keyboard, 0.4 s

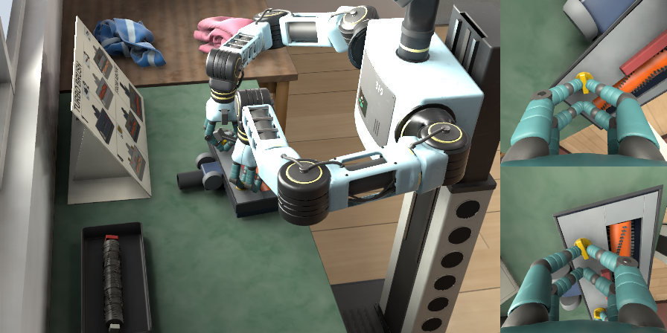R -28 1039 1358, 1 100 0, 100 -1 6, 6, tips 18 -10 130, 19 12 131, -19 5 128, -19 -6 128. L 35 1039 1204, 0 100 0, 46 0 89, 2, tips 18 10 129, 19 -8 130, -19 -5 128, -19 5 128. Base. Camera 1905, 2 63 77, 100 -4 0

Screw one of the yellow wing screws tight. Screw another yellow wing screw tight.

R> a11 r1 w5 e40 x6 thumb -1 1 0 index 0 -1 0 middle 0 -2 -1 ring 0 2 -1 L> a11 s7 e40 x2 thumb 0 3 2 index 0 -4 4 middle 0 -3 3 ring 0 3 4
